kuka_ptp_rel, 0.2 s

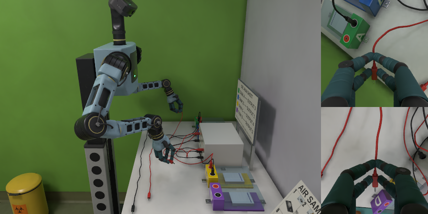R joints -26 52 -28 132 17 -64 12, 283 -200 111, 29 13 -95, 73 61 30, 0, tips 19 -3 129, 19 6 131, -19 12 131, -19 -10 131. L joints -28 19 30 109 46 -70 8, 351 431 118, 44 -12 -89, -79 -53 -32, 0, tips 18 3 130, 19 -7 132, -19 -11 131, -19 11 131. Torso joints 856. Base. Camera 323 -1250 763, -6 94 -34, 100 5 -2

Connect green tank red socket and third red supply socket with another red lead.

R: PTP_REL {A1 0.83, A2 -0.71, A3 -3.44, A4 0.70, A5 -4.53, A6 1.12, A7 -3.32}
L: PTP_REL {A1 0.31, A2 -3.89, A3 1.67, A4 -0.17, A5 1.81, A6 5.12, A7 0.04}
